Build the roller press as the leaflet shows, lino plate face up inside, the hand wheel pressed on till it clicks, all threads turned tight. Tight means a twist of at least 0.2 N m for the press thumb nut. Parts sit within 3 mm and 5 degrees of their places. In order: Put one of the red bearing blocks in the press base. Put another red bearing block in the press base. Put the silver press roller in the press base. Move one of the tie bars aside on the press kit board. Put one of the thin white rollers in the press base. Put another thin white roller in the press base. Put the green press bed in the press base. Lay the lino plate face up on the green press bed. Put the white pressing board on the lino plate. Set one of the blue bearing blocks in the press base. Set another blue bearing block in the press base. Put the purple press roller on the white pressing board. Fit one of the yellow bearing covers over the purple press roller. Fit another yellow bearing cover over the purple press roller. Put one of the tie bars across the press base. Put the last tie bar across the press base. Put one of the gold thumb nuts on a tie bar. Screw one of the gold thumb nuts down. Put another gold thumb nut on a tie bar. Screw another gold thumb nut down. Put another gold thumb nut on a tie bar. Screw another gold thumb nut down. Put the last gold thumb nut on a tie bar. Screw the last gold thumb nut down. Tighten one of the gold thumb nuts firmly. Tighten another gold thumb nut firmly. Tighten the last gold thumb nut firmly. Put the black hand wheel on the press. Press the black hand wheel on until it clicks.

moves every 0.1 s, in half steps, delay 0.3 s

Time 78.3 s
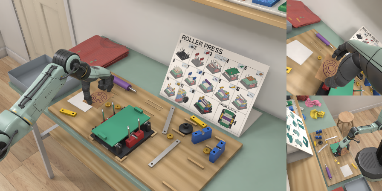C539 R450695505501600502561498579076t519508649i531601650m508605650r487551567e385662411

R559534445500510500500
R536564465
R515582485
R503572497498502498500
R500550502
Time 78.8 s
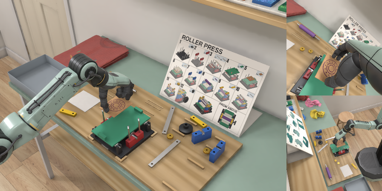C539 R470696487501600502569498572076t519508649i531601650m508605650r487551567e387662409

R498528502
hold
hold
hold
R500504500
